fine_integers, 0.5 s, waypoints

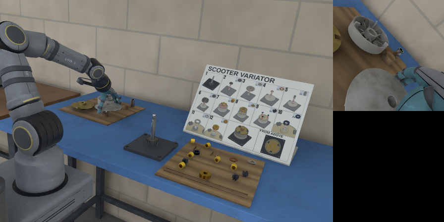R 483 87 53, 2 1 -100, 100 -2 2, 81, tips 13 -21 98, 18 99 98, 3 95 101. Base. Camera -437 -614 456, 86 40 -32, 45 -89 9
48297,8723,5318,22372,21882,340,8060,1296,-2138,9780,1821,9870,9824,318,9538,10111,0,0,0

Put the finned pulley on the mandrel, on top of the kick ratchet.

43164,-4043,11164,22332,22189,878,8060,1268,-939,10266,1719,8755,10331,419,8927,10311,11,-19,3
